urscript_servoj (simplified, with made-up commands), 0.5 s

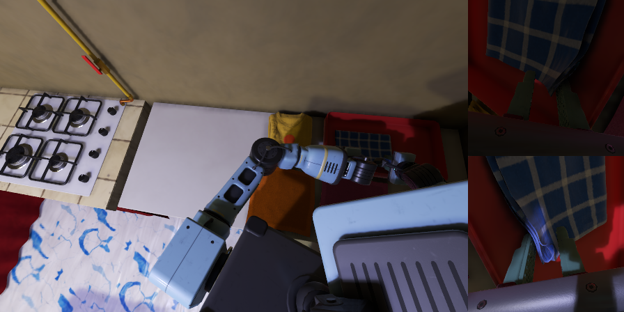R joints 103 38 -89 86 59 -53 -53, 666 -185 34, 51 19 -84, 79 28 55, 26. L joints 106 0 -95 73 46 -85 8, 608 -23 35, 52 18 -84, -79 -28 -55, 26. Torso joints 386. Base. Camera 172 135 898, 26 26 -93, 47 -87 -11
right: servoj([1.8037, 0.6629, -1.5579, 1.5064, 1.0295, -0.9194, -0.9175])
right: rq_move(195)
left: servoj([1.8444, 0.0016, -1.6602, 1.2799, 0.8007, -1.4882, 0.1436])
left: rq_move(194)
set_torso([0.386])
set_base([0.000, 0.000, 0.0000])

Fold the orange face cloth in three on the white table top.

right: servoj([1.8442, 0.7173, -1.5430, 1.6041, 1.0834, -1.0095, -0.9129])
left: servoj([1.8705, 0.0124, -1.6112, 1.3583, 0.8595, -1.5654, 0.1528])
